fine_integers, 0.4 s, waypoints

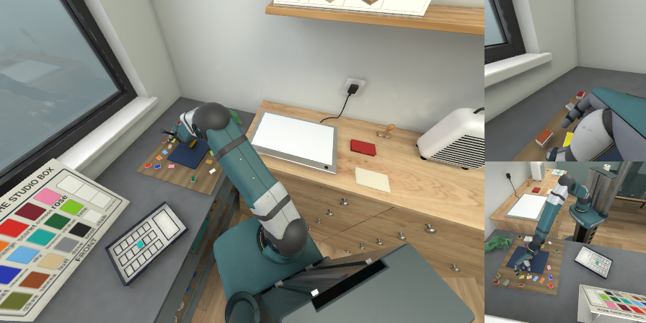R 741 284 63, 29 67 -69, 91 -42 -3, 22, tips 15 21 124, 15 73 125, 7 43 74. Base. Camera 8 146 710, 54 -22 -81, -37 -93 0
74076,28440,6296,-21454,-13486,-9010,2151,1496,2140,12439,1525,7260,12535,657,4322,7376,0,0,0

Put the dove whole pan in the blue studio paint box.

82983,25243,4766,-21789,-12554,-10202,2191,1510,2180,12439,1520,7302,12530,653,4327,7363,1,0,-1
